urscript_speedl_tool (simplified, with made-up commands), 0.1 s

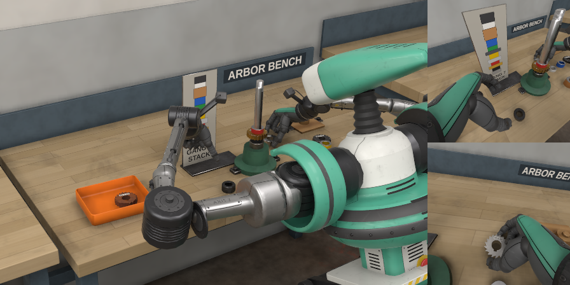R 196 942 1812, -47 87 -17, -34 0 94, 34, tips 16 11 125, 15 77 125, 7 43 74, -10 40 66, -22 39 59. L 6 822 1512, 46 87 19, 37 1 -93, 68, tips 15 -5 124, 24 -88 125, 6 -89 125, -10 -40 66, -22 -39 60. Base. Camera 957, 1 47 88, 100 -2 0

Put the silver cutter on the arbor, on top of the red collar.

right: speedl(in_tool([0.001, 0.002, -0.003, 0.00, 0.00, 0.00]), a=5)
right: rq_move(208)
right: set_thumb([0.009, 0.087, -0.015])
right: set_index([0.010, -0.082, -0.020])
right: set_middle([0.000, -0.003, -0.018])
right: set_ring([0.000, 0.000, -0.015])
right: set_little([0.009, -0.002, -0.013])
left: speedl(in_tool([0.000, 0.000, 0.000, 0.00, 0.00, 0.00]), a=5)
left: rq_move(74)
left: set_thumb([0.000, 0.000, 0.000])
left: set_index([0.000, 0.000, 0.000])
left: set_middle([0.000, 0.000, 0.000])
left: set_ring([0.000, 0.000, 0.000])
left: set_little([0.000, 0.000, 0.000])
set_base([0.000, 0.000, 0.00])
